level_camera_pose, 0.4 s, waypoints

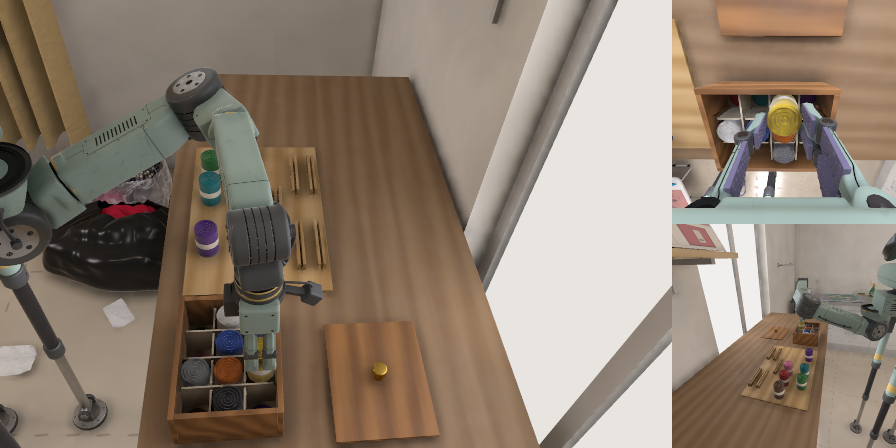R -52 749 459, 0 100 0, 11 0 -99, 43. Base. Camera 887, 6 72 69, 100 -8 0
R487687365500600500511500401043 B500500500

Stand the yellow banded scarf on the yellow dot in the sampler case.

R487696365500600500511500401038
